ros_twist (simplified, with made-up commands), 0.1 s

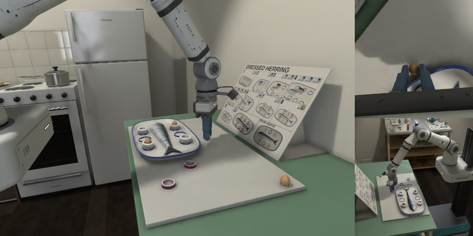R 646 137 52, 1 1 -100, -64 -77 -1, 21. Camera 350 -506 327, 27 92 -29, 95 -29 -4

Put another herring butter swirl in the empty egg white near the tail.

twist: {linear: {x: -0.089, y: 0.050, z: 0.113}, angular: {x: 0.00, y: 0.00, z: 0.00}}
gripper: {position: 0.020}
